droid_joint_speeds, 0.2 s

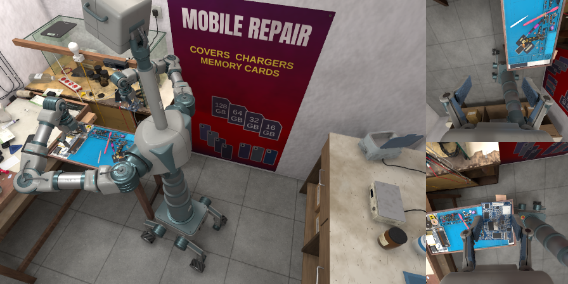R joints 95 50 -81 124 -88 111 -22, 397 -229 1037, 2 -25 -97, -100 -9 0, 59. L joints 94 37 -67 110 -80 113 -105, 429 153 1107, 0 0 -100, 0 -100 0, 96. Torso joints 356. Base. Camera -506 541 2044, 28 -56 -78, -89 -46 1

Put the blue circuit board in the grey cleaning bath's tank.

[0.00, -0.02, 0.00, 0.00, 0.01, 0.01, 0.02, 0.43, 0.00, 0.02, 0.01, 0.01, 0.00, 0.00, -0.01, 0.00, 0.000, -0.136, -0.132, -0.47]
